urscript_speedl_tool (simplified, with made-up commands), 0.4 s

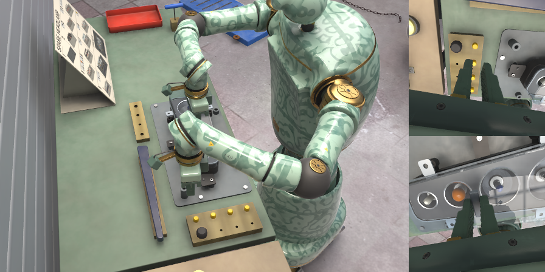R -21 956 981, 0 100 0, -26 0 97, 11. L -33 910 694, 0 100 0, -10 0 99, 15. Base. Camera 1083, 0 72 69, 100 0 0

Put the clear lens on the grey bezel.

right: speedl(in_tool([0.000, 0.000, 0.038, 0.00, 0.00, 0.00]), a=5)
right: rq_move(239)
left: speedl(in_tool([0.000, 0.000, 0.000, 0.00, 0.00, 0.00]), a=5)
left: rq_move(221)
set_base([0.000, 0.000, 0.000])
